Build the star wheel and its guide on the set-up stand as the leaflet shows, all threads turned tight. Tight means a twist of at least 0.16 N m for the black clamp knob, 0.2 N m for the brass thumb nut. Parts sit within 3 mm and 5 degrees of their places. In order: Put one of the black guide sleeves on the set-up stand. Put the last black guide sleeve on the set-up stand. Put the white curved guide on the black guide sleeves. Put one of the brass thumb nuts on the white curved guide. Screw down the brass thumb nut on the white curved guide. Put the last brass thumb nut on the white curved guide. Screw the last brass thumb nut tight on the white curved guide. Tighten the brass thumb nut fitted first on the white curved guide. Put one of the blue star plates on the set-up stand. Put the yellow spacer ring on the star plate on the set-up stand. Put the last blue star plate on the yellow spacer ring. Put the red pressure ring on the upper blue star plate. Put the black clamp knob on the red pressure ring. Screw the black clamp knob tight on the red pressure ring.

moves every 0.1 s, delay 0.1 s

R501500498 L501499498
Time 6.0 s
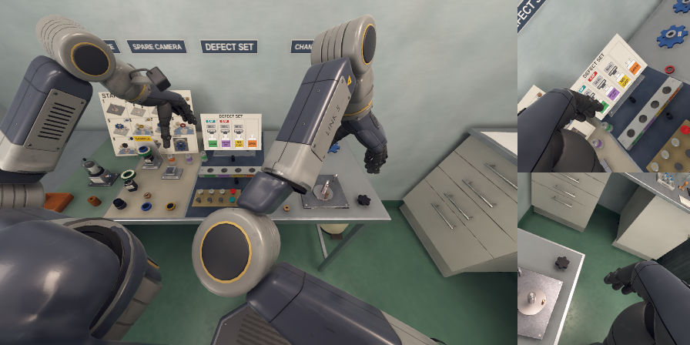C547 R552568331490598516597514480096t515488623i521606624m504606625r487607622l472604602e494555272 L445566354500600500468500405096t515512623i521394624m504394625r487393622l472396602e386561293

R501499499
R502498500501500500500
R504496501503499501500e503503504
R506494502505499501500e505507507
R507491504507498501500e506508508
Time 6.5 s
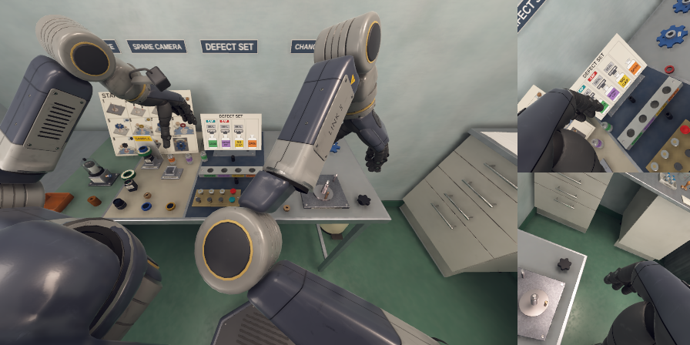C547 R553567332489598519597515481096t515488623i521606624m504606625r487607622l472604602e494555273 L446566354500600500468500405096t515512623i521394624m504394625r487393622l472396602e386561293

R508488506509497502500e508508510
R509485507511495501500e511510512 Le500501500
R509481509512494500500e512511513
R509477509514492499500e514513514
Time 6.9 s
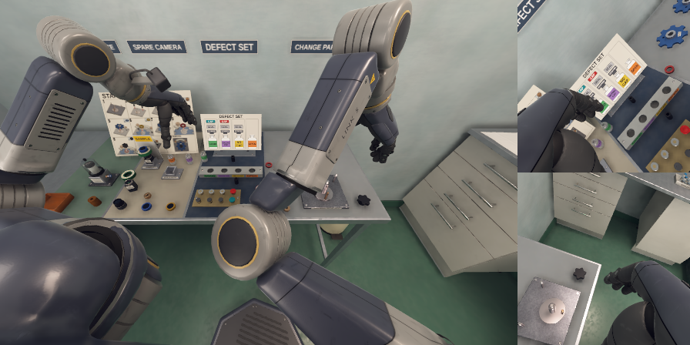C547 R556561336486594532598518489096t515488623i521606624m504606625r487607622l472604602e498560277 L445566354500600500469500405096t515512623i521394624m504394625r487393622l472396602e386561293

R508473510515490497500e519516517
R505469510516488494500e521517517
R501467509517485492500e522518516
R495465508517482489500e523519515
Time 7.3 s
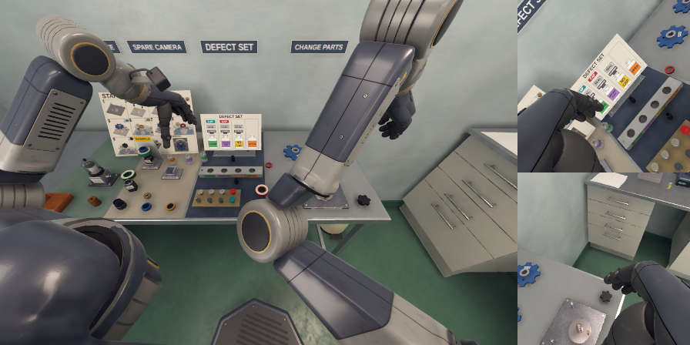C547 R558549342485586550599512509096t515488623i521606624m504606625r487607622l472604602e505565284 L445566354500600500468500405096t515512623i521394624m504394625r487393622l472396602e386561293

R489463506517480485500e525518514
R482466505516479482500e529520514
R474469504514478479500e534521514
R467476504512477476500e536520512
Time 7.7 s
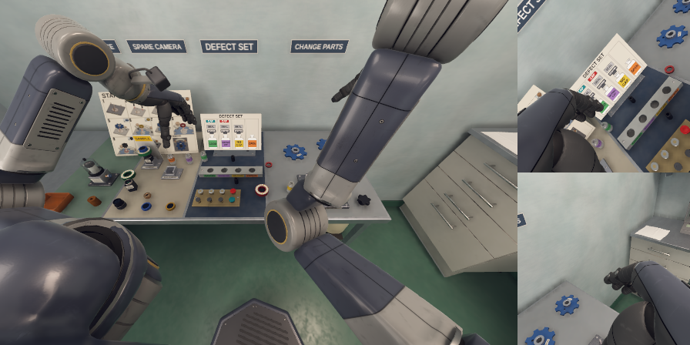C547 R552533346488575565591482538096t515488623i521606624m504606625r487607622l472604602e517573290 L445566354500600500468500405096t515512623i521394624m504394625r487393622l472396602e386561293

R461485504509476475500e535520509
R457497504506476475500e537520507
R454510504504477476500e540519505
R453523505500477478500e539520502
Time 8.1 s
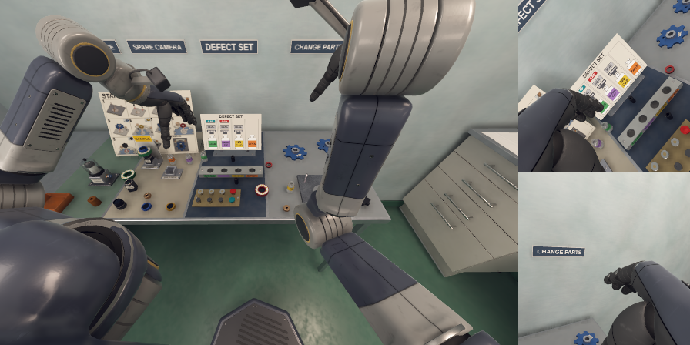C547 R534529348492571569559447561096t515488623i521606624m504606625r487607622l472604602e532582295 L445566354500600500469500405096t515512623i521394624m504394625r487393622l472396602e386561293

R454536504496477480500e538518499
R458548501493478482500e538518497
R462558497490479484500e536517494
R467564493487480486500e534515493
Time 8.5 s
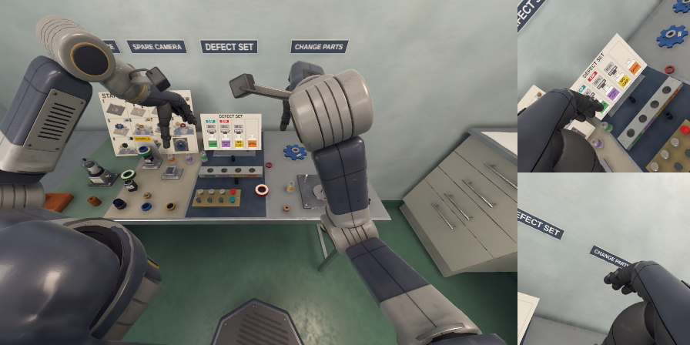C547 R515547349494579561518440578096t515488623i521606624m504606625r487607622l472604602e549590294 L445566354500600500469500405096t515512623i521394624m504394625r487393622l472396602e386561293

R473567488485482489500e532514491
R479569483483484491500e529513490
R483567479483485492500e526511489
R488563475483486493500e523510489
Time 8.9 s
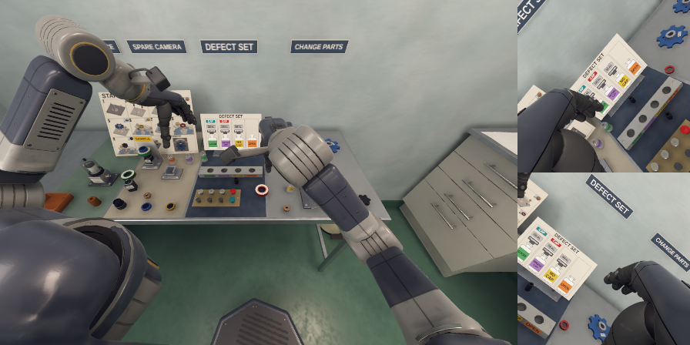C547 R503577343495592540486460590096t515488623i521606624m504606625r487607622l472604602e563596291 L445566354500600500468500405096t515512623i521394624m504394625r487393622l472396602e386561293

R492556473483488495500e520509490
R495549473484490496500e516507491
R497541474486492497500e513506492
R498534477488494498500e511505493
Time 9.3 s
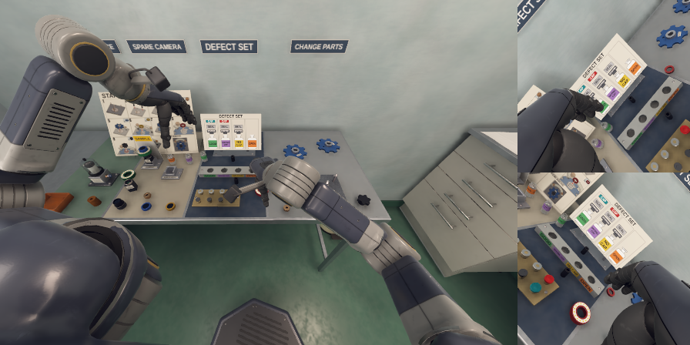C547 R500602331498599516468484593096t515488623i521606624m504606625r487607622l472604602e572600286 L445566354500600500468500405096t515512623i521394624m504394625r487393622l472396602e386561293

R499526480490495499500e509503494
R500518485493496499500e506502496
R500510490496498499500e503501498
R501504495498499500500
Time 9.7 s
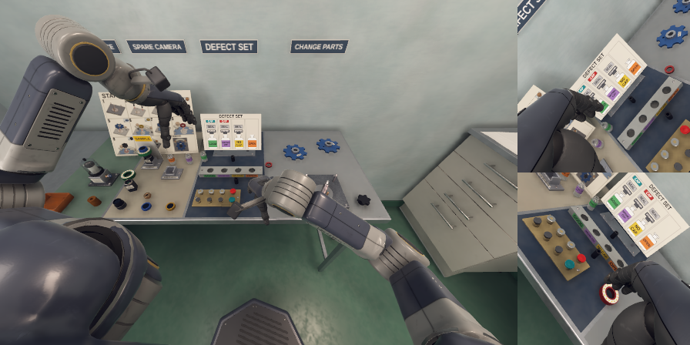C547 R499612323499600503461497592096t515488623i521606624m504606625r487607622l472604602e576602283 L445566354500600500468500405096t515512623i521394624m504394625r487393622l472396602e386561293

hold
hold
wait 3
R501498498
hold
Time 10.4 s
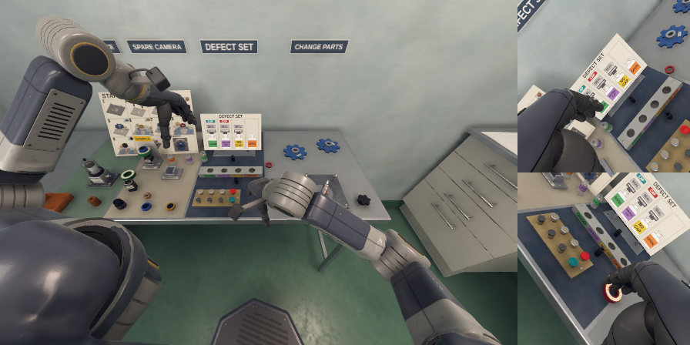C547 R499613323499600502461498592096t515488623i521606624m504606625r487607622l472604602e576602283 L445566354500600500468500405096t515512623i521394624m504394625r487393622l472396602e386561293

hold
hold
B502496503
B507488511
L502499499 B515476521
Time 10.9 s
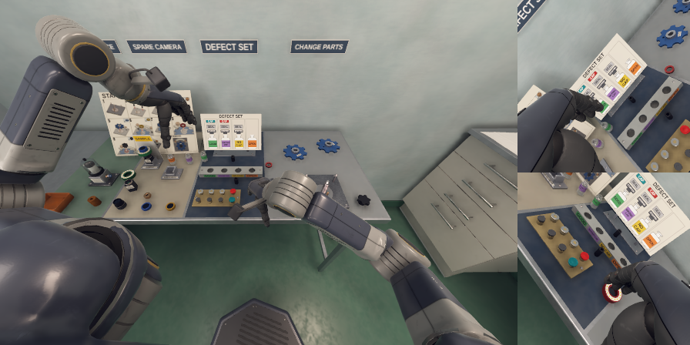C547 R500612323499600502461498592096t515488623i521606624m504606625r487607622l472604602e577602283 L445566354500600500468500405096t515512623i521394624m504394625r487393622l472396602e387561293

B522466530
B527458537
B531452543
B533448546
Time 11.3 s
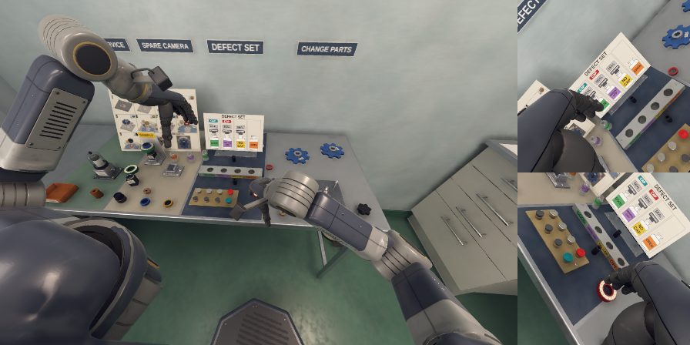C547 R500612323499600502461498592096t515488623i521606624m504606625r487607622l472604602e578602283 L446566354500600500468500405096t515512623i521394624m504394625r487393622l472396602e387561294

B534447548
B533449546
B531453543
B527459537
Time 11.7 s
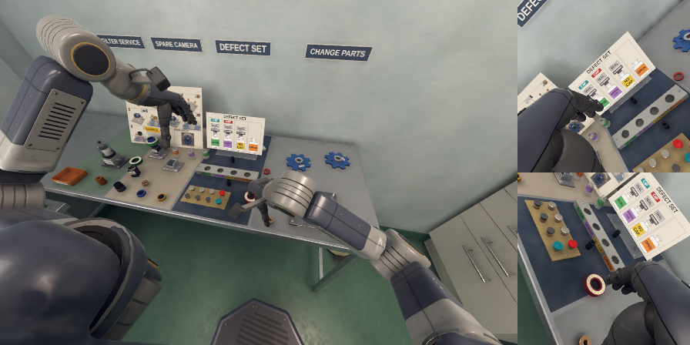C547 R499612323499600502461498592096t515488623i521606624m504606625r487607622l472604602e576602283 L445566354500600500469500405096t515512623i521394624m504394625r487393622l472396602e386561293

B521467530
B514477521
B507488511
hold
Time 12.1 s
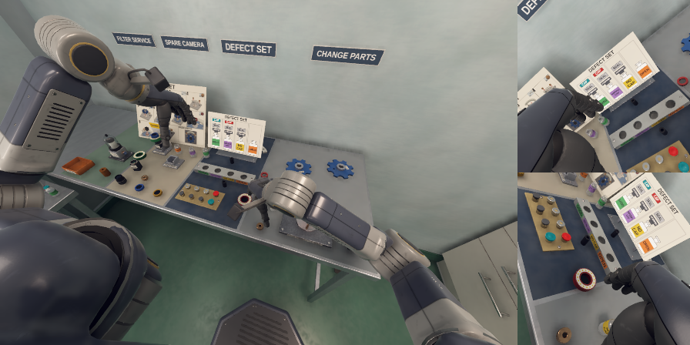C547 R499613322499600502461498592096t515488623i521606624m504606625r487607622l472604602e574602282 L445566354500600500469499405096t515512623i521394624m504394625r487393622l472396602e384561292

hold
R498500499
hold
hold
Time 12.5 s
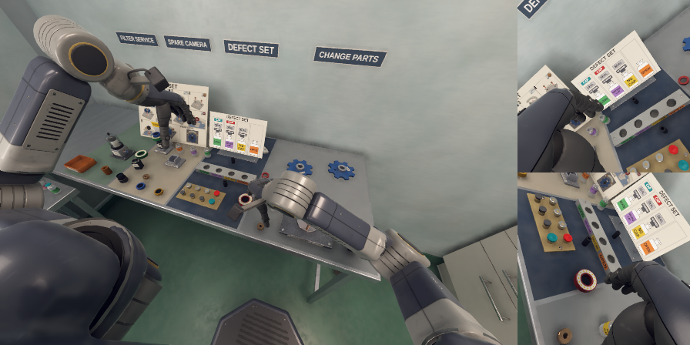C547 R499612323499600502461498592096t515488623i521606624m504606625r487607622l472604602e577602283 L445566354500600500469500405096t515512623i521394624m504394625r487393622l472396602e387561293

hold
hold
hold
hold
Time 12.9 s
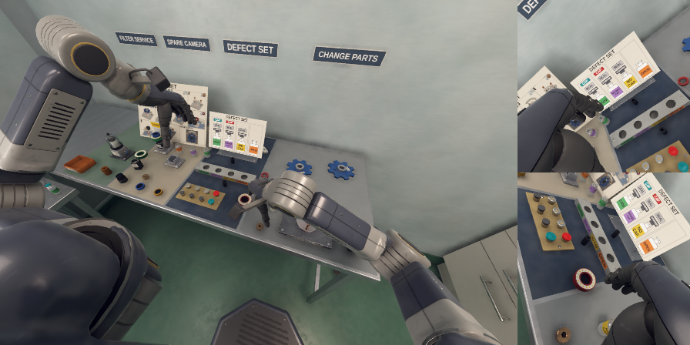C547 R499613323499600502461498592096t515488623i521606624m504606625r487607622l472604602e576602283 L445566354500600500468500405096t515512623i521394624m504394625r487393622l472396602e386561293

hold
hold
Li501500500r500508501l500501501
Li502500500m501500500r500538496l502520507
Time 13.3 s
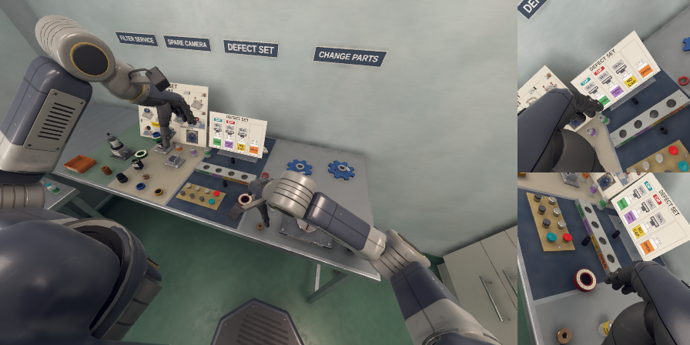C547 R499613323499600502461498592096t515488623i521606624m504606625r487607622l472604602e576602283 L445566354500600500469500405096t515512623i521394624m504394625r487393622l472396602e386561293

Li502500500m502500500r502563471l505552498
Lr502553450l507562471
Lr502526452l505541452
Lr501505473l502514462
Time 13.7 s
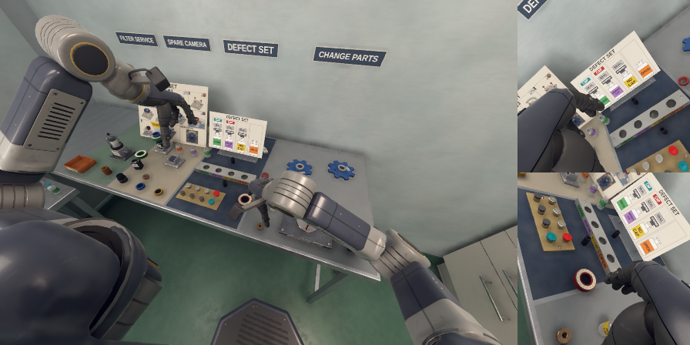C547 R499613323499600502461498592096t515488623i521606624m504606625r487607622l472604602e576602283 L445566354500600500468500405096t515512623i523394624m506394625r489456594l477448599e386561293

Ll500500483
hold
R502495497500501501500 L502494500501499500500r500499499l500499498
R504488495501503503500 L503485502502496499500r500499499l501499499
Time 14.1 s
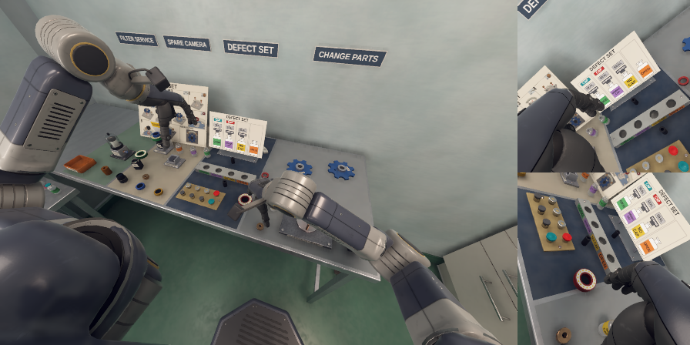C547 R499613323499600502461498592096t515488623i521606624m504606625r487607622l472604602e576602283 L445566354500600500469500405096t515512623i523394624m506394625r490461567l478462561e386561293

R509488489502509507500 L505490509505490497500t500492501i501511501m500508500l501499499
R517497481502517512500 L509509518510481495500t500488501i501515501m500512500
R523505474502523516500 L512525523513475494500t500488501i500513500m500512500
R526509470502526519500 L513531525514474494500t500488500i500511500m500512500
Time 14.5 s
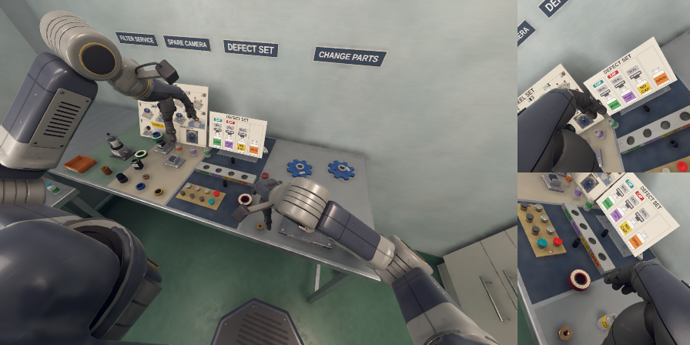C547 R503609318489599505475493596096t515488623i521606624m504606625r487607622l472604602e578606278 L447565359504600508484508402087t515505624i524405626m506401625r490460566l479461560e387560294

R527510470501526519500e505540439 L513533526514474493500t500487500i500512500m500512500e509516513
R526510470500525519500e498537431 L514533526512475492500t500487500i500512500m500512500
R523510472499522517500e488533426 L513530523510477493500t500488500i500512500m500512500
R518508478498516514500e485523436 L511525519507481494500t500489500i500507500m500512500
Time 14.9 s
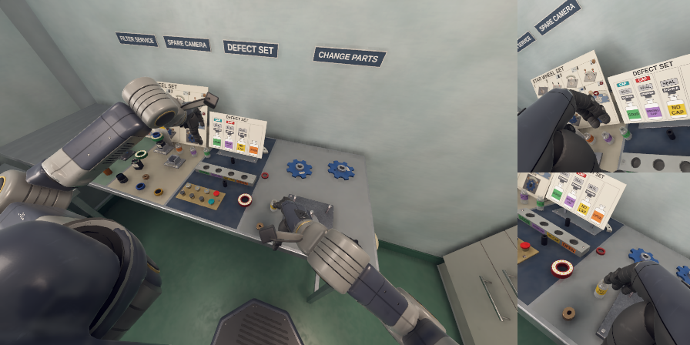C547 R513613307465592516516489598096t515488623i521606624m504606625r487607622l472604602e579624252 L453579372507596529524526407057t515490624i524420625m506416625r490460566l479461560e390568300

R513506484498512511500e497509455 L508521516504485495500t500491500i500505500m500507500
R512505486498510509500e518496473 L507519515503486495500t500498500i500504500m500505500
R511507487499509508500e535487484 L509521517503484493500t500497500m500503500
R508514490499506506500e543481490 L512529525502480490500t500496499i500503499m500504499r500500499l500500499
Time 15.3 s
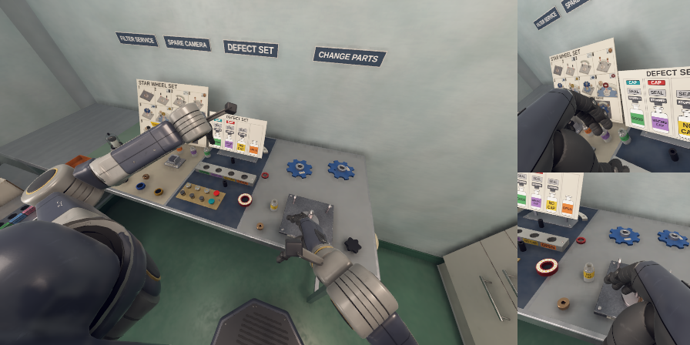C547 R519615299452585523537496593096t515488623i521606624m504606625r487607622l472604602e579629231 L456589381507592537549530418036t515479624i524428625m506427625r490460566l479461560e398573308

R505517493498503503500e535482493 L514537532500476487500t500499500i500501500m501501500r500501500
R503511496e517489495 L515541534498475485500t500496499i500502499m500502499r500500499
Re505497498 L513542531497476485500t500501500i500499500m500499500r500500501
R499500498500500500500 L510544525497480486500
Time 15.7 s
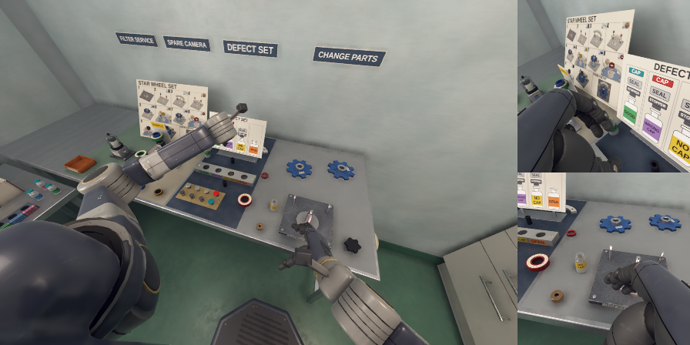C547 R521621297449582524543500590096t515488623i521606624m504606625r487607622l472604602e593622228 L462604394511591540578518440031t515477624i524431625m506430625r490460566l479461559e412582318

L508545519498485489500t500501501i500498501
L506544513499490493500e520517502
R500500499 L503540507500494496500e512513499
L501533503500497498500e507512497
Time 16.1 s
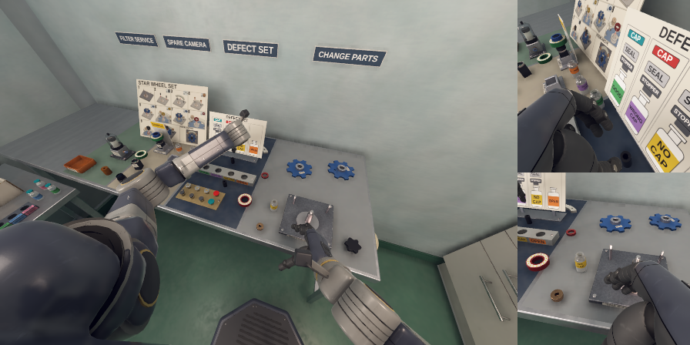C547 R521621296449582524543500590096t515488623i521606624m504606625r487607622l472604602e593622228 L466624403516590540592502460033t515477625i524429625m506429625r490460567l479461559e424590321

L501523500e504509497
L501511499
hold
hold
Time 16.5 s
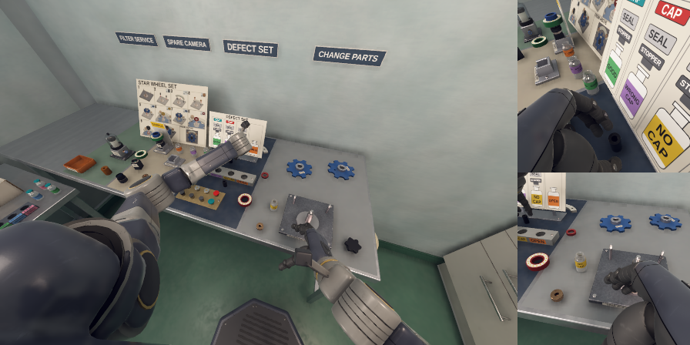C547 R521621297449582524543500590096t515488623i521606624m504606625r487607622l472604602e593622228 L467634404516590540593500462032t515477625i524429626m506429625r490460567l479461559e426594320

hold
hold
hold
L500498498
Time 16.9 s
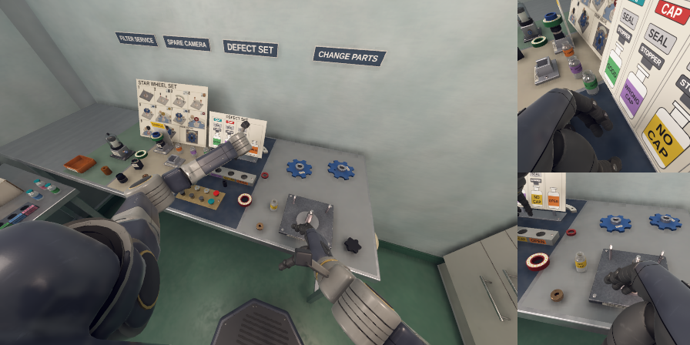C547 R521621297449582524543500590096t515488623i521606624m504606625r487607622l472604602e593622228 L467634404516590540593500462032t515477625i524429626m506429625r490460567l479461559e426594320

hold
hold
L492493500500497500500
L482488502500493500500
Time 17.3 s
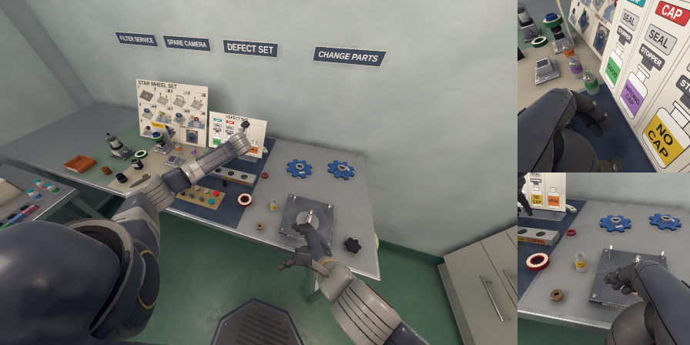C547 R521621297449582524543500590096t515488623i521606624m504606625r487607622l472604602e593622228 L467634404516590540593500462032t515477625i524429626m506429625r490460567l479461559e426594320

L466491506500487499500
L455498508500483499500e496495501
L462505506501485500500e497497500
L477510503501491500500
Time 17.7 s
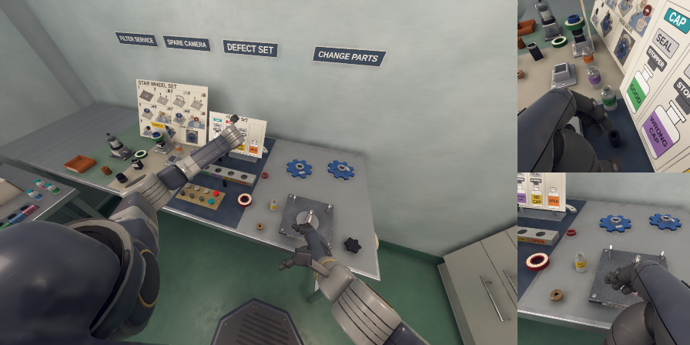C547 R521621297449582524543500590096t515488623i521606624m504606625r487607622l472604602e593622228 L453631407510590542598499479032t515477625i524429626m506429625r490460567l479461559e424592320

L491508501500496500500
hold
hold
hold
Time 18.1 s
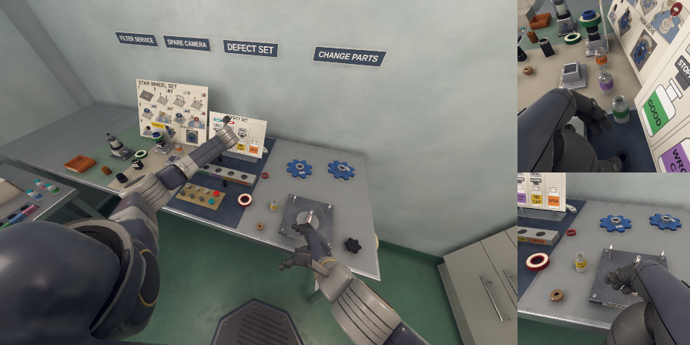C547 R521621297449583524543500590096t515488623i521606624m504606625r487607622l472604602e593622228 L447634408506590543599499487032t515477625i524429626m506429625r490460567l479461559e424593320

L507501503500500501500
L512505507
L511511506
L506515502
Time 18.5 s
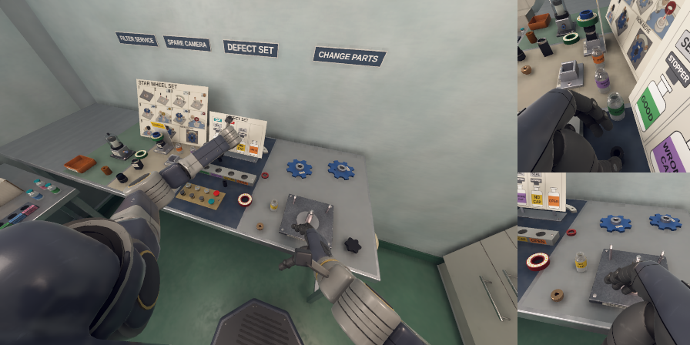C547 R521621297449583524543500590096t515488623i521606624m504606625r487607622l472604602e593622228 L449636410505590543599500487032t515477625i524429626m506429625r490460567l479461559e428592322

L502513499
L500509499
L500505499
hold
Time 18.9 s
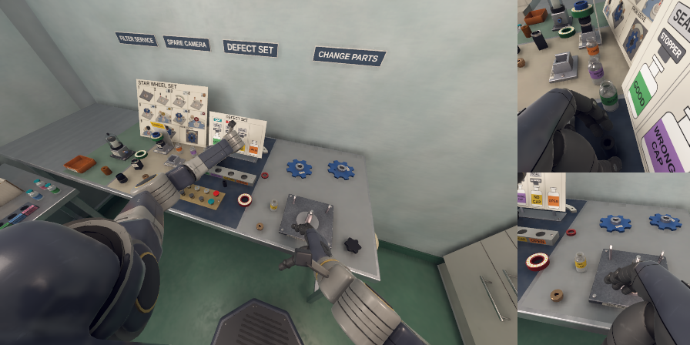C547 R521621297449582524543500590096t515488623i521606624m504606625r487607622l472604602e593622228 L451641411505590543599500488032t515477625i524429626m506429625r490460567l479461559e430594321

hold
Lt500494500i500505500m500503501
Li500511500m500511501
Lt500494500i500506500
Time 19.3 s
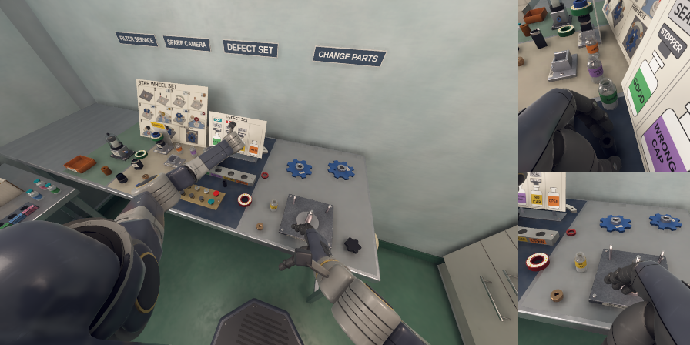C547 R521621297449582524543500590096t515488623i521606624m504606625r487607622l472604602e593622228 L451642411505590543599500487028t515474625i524432626m506431626r490460567l479461559e430594321

Lt500495500i500506500m500506500
Lt500495500m500502500
Lt500496499i500504499m500503499r500500499
Lt500492497i499505498m500506497r500500497l500500498
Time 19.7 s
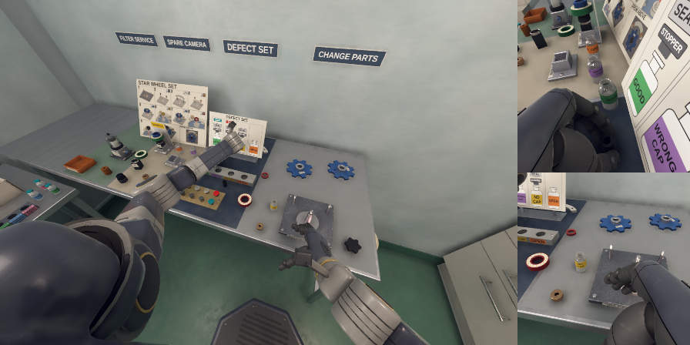C547 R521621297449582524543500590096t515488623i521606624m504606625r487607622l472604602e593622228 L451642411505590543599500487014t515468625i524439626m506439626r490460567l479461559e430594321

Lt500492497i499505498
Lt501493498i499503499m500505498r500500497l501500497
Lt501490497i499504499m500506498r500500497
Li499505499r500500497l501499498
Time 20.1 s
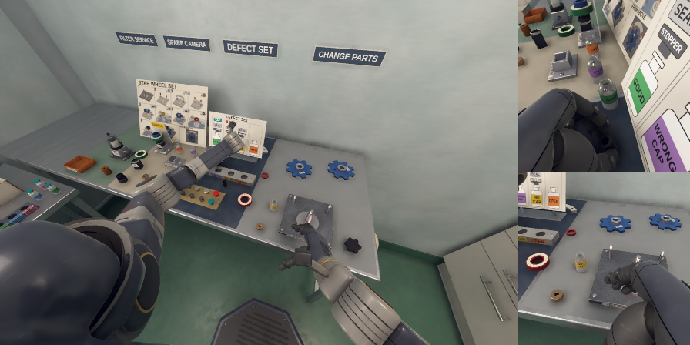C547 R521621297449582524543500590096t515488623i521606624m504606625r487607622l472604602e593622228 L451642411505590543599500487011t515467624i524441625m506441625r490460563l479460557e430594321

Lr500500497l500500498
Lr500500497l500500498
hold
Lt501491498i499504499r500499497l500499498
hold
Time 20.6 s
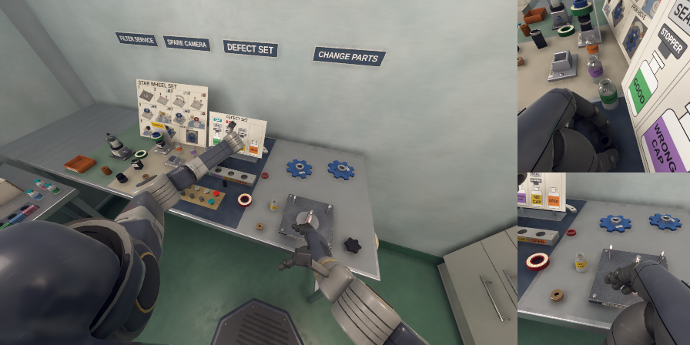C547 R521621297449582524543500590096t515488623i521606624m504606625r487607622l472604602e593622228 L451642411505590543599500487011t515467624i523441625m506441625r490460559l479460554e430594321

Lt500492498m500505498l500499498
R500499499 L500498498t500495498i500502499m500503499r499499499l500499499
R500495499e500496500 L500494498t500496499r499498500e500493501
R500488498e501488499 L500488499t500497499i500501499m499502499r500499501l500500501e501486502
